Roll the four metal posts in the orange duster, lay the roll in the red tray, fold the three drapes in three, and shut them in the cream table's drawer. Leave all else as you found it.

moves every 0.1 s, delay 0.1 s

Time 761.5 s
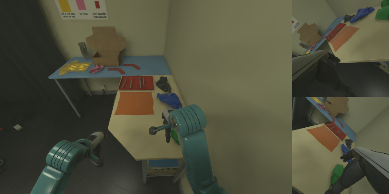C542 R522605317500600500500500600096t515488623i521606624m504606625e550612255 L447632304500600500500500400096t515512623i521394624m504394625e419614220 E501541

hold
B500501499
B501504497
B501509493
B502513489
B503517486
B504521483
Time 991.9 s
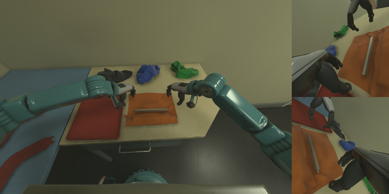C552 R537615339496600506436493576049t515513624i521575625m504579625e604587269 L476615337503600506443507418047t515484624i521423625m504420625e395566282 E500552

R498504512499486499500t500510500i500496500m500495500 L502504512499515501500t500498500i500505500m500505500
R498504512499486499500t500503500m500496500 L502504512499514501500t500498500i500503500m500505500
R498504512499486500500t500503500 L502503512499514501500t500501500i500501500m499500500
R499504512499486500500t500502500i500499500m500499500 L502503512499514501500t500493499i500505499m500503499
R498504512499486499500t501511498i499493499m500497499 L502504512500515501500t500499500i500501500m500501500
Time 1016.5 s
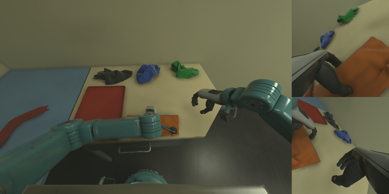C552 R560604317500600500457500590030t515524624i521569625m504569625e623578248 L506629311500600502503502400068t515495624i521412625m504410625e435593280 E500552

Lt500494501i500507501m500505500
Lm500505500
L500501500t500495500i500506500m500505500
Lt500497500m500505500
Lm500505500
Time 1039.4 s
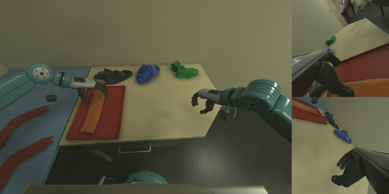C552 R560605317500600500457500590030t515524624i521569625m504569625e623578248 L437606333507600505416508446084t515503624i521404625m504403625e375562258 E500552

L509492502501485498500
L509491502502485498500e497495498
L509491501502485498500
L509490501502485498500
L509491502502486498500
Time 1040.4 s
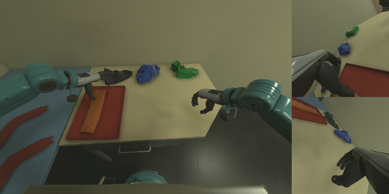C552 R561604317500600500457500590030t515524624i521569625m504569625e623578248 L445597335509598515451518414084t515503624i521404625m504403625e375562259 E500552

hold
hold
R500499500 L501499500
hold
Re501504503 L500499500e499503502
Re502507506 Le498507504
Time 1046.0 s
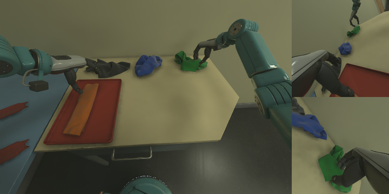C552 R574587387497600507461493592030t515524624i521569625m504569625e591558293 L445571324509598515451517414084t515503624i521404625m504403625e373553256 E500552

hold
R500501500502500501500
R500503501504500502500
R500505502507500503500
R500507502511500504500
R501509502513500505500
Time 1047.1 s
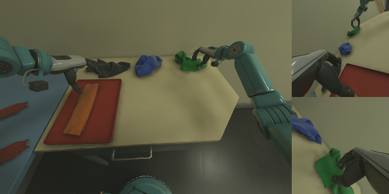C552 R574593390484591538465459584030t515524624i521569625m504569625e596575282 L445571324509598515451517414084t515503624i521404625m504403625e373553256 E500552

R499509501
R499508501502500501500
R499508501
R499508501501500500500
R500508501501500500500
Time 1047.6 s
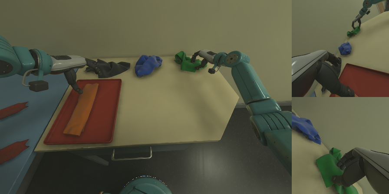C552 R573597390482589542466455582030t515524624i521569625m504569625e596578281 L445571324509598515451517414084t515503624i521404625m504403625e373553256 E500552

R500508501
R500506501501500501500
hold
R500502500
hold
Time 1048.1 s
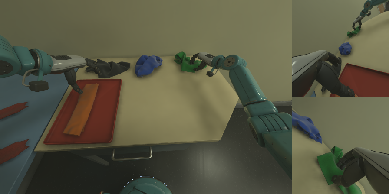C552 R573600391482588543466453581030t515524624i521569625m504569625e595579281 L445571324509598515451517414084t515503624i521404625m504403625e373553256 E500552

hold
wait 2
R500501500
R500502500
R500503500
R500503500
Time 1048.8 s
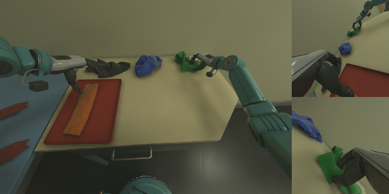C552 R573601391482588543466453581030t515524624i521569625m504569625e595579280 L445571324509598515451517414084t515503624i521404625m504403625e373553256 E500552

R500503500
hold
R500503501
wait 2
Rt500497501
hold
Rt499497501
R500502499t499496501
R500503498
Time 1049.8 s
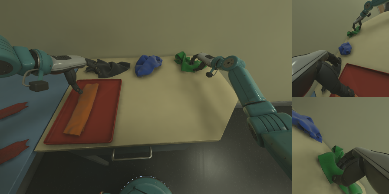C552 R573601391482588543466453581028t515526624i521569625m504569625e595579281 L445571324509598515451517414084t515503624i521404625m504403625e373553257 E500552

R501503496t500496500
R502503493499500499500t500495500
R502504491t500494500
R502504491
R502505491499500500500t500494501
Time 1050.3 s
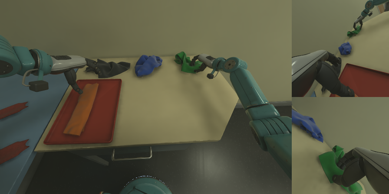C552 R574601387482589543466454582028t515526624i521569625m504569625e597581278 L445571324509598515451517414084t515503624i521404625m504403625e373553257 E500552

R502505491t500493501
R502506490498500499500
R502506490t500491502
R502506490
R503507490498500500500t500490502
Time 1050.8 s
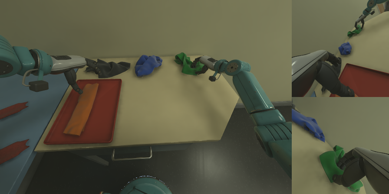C552 R575601382483589542466455582027t515528624i521569625m504569625e600583274 L445571324509598515451518414084t515503624i521404625m504403625e373553257 E500552

R502508490497500499500t500489502
R501508490495500498500t500488502
R501508491494500498500t500487502
R502508492493500498500t501486502
R501508491492500497500t501485502
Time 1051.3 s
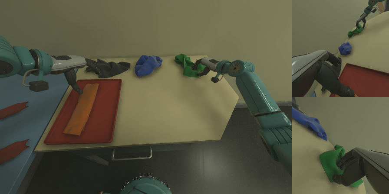C552 R576602378485592536465461585026t515528624i521569625m504569625e603582272 L445572324509598515451518414084t515503624i521404625m504403625e373553257 E500552

R501508491492500497500t501484502
R501508491492500497500t500484502
R502508491492500497500t500484501
R502508491492500497500
R502508492492500497500
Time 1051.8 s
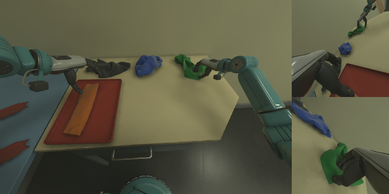C552 R577602374491597524463474589032t515523624i521569625m504569625e604580273 L445571324509598515451518414084t515503624i521404625m504403625e373553257 E500552

R501507492493500497500
R501507491493500498500t500494501i500499500
R501506492494499498500t501507499i500496499m500498499
R501505495496499498500t501516497i500492498m500496498
R501504497498500499500t502520495i500489497m500494498
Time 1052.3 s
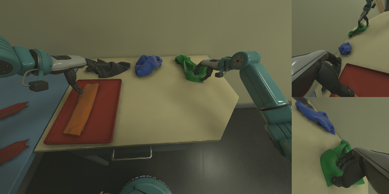C552 R577603369495599513462486591021t515529623i521564624m504567624e605578274 L445571324509598515451517414084t515503624i521404625m504403625e373553257 E500552

Rt501514497i500492498
Rt500504499i500497500m500497500
Rt499496502i500501501m500499501
Rt499494502i500502501
Rt500495502i500502501
Rm500499501
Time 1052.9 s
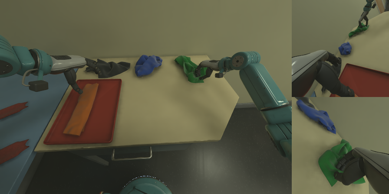C552 R577603369495599513462486591014t516533623i521561624m504563625e605578274 L445571324509598515451517414084t515503624i521404625m504403625e373553257 E500552

R500501500t500497501
R500500500i500501501
R500498500499498500500i500501501m500501501
R500496499498496500500t500496501i500504501m500503500
R500493499498494500500t500495501i500505500m500505500
R500490499497492499500i500505500
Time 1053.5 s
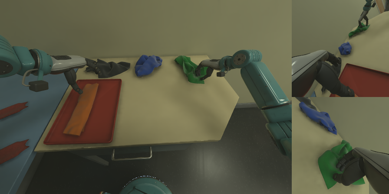C552 R577601369495599511457488590021t515529624i521565625m504565625e605576275 L445571324509598515451517414084t515503624i521404625m504403625e373553256 E500552

R500491497497491499500
R499495496497490498500
R499500495497490498500t500499500
R499501494496490498500
R499503495496492498500
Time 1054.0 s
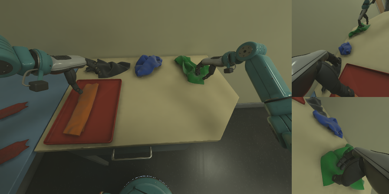C552 R577599366497600504442495581026t515526624i521568625m504568625e604572279 L445571324509598515451517414084t515503624i521404625m504403625e373553256 E500552

R499506497497493498500
R500509499497495498500
R500509500498497498500
R500506500499498499500
R500503500
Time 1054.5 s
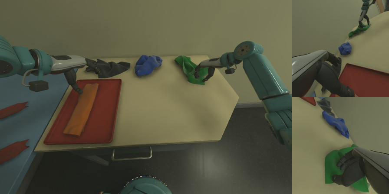C552 R577603365500600500435500576027t515526624i521568625m504568625e603571280 L445571324509598515451517414084t515503624i521404625m504403625e373553256 E500552

hold
R500501500
hold
hold
hold
Rm500501501
R500502500
hold
R500503500
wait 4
Rt500505500i500495500m500496500
hold
R499503501t500505500i500495500m500496500
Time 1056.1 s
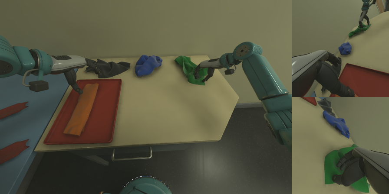C552 R577603366499600500435499576019t515530624i521564625m504564625e603572280 L445571324509598515451517414084t515503624i521404625m504403625e373553257 E500552

R499502502t500505500i500495500m500496501
R499502502t500504500i500495500m500496501
R499502501t500504500i500495500m500496501
R499503501t500505500i500495500m500495500
R498503502t500505500i500495500m500495500
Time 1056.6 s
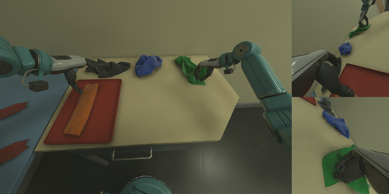C552 R576603366499600500435499576007t515535625i521557625m504558625e602571281 L445571324509598515451517414084t515503624i521404625m504403625e373553257 E500552

Rt500505500i500495500m500496500
R499503501t500505500i500495500m500496501
R499503501t500505500i500495500m500496501
R499503502t500506500i500494499m500496501
Rt500508499m500495500
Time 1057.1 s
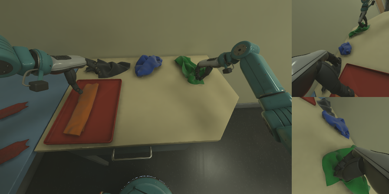C552 R575603367499600500435499576000t515538626i521552626m504551625e601571282 L445571324509598515451517414084t515503624i521404625m504403625e373553257 E500552

Rt500505499i500496499m500497500
Rt501515495i499490497m500497499
Rt502525490i498484493m500494496
Rt503532486i497480491m501492495
R500503500
Rm501492496
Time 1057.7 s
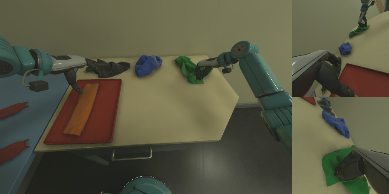C552 R575603368500600500435500576000t514539626i521549625m505549625e601571282 L445571324509598515451517414084t515503624i521404625m504403625e373553257 E500552

hold
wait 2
R500499500
R499496499
R499491498
R498485497
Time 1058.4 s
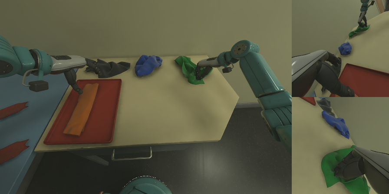C552 R575602367500600500435500576000t514539626i521549625m505549625e601570282 L445571324509598515451517414084t515503624i521404625m504403625e373553256 E500552

R496480495501500501500
R495478494502500502500
R494478493502500502500
R492478492503500503500
R491478491504500503500
